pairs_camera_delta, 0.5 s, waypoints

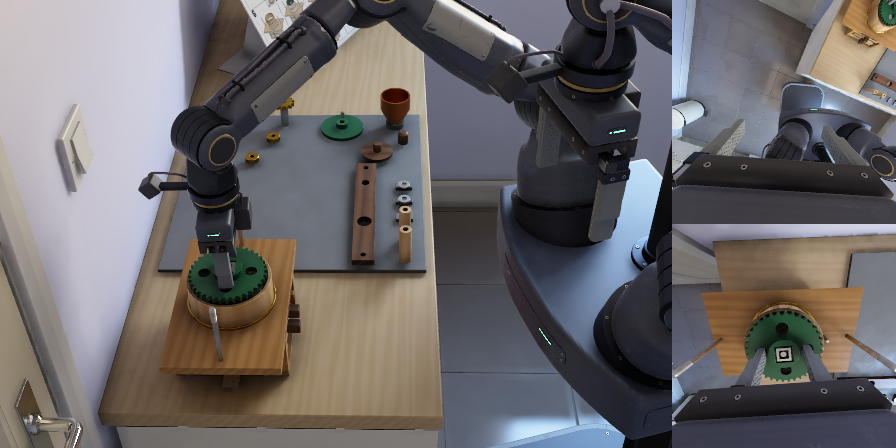R -157 59 1346, 5 76 65, -1 -65 76, 52. L 233 -34 917, 4 76 65, -25 -62 74, 110. Base. Camera 1070, -4 -76 -65

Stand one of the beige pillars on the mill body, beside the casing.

R: position x=+44 y=-40 z=+2 grip=-22 | L: position x=+0 y=+0 z=+0 | base forward=+0 left=+0 turn_left=+0.0
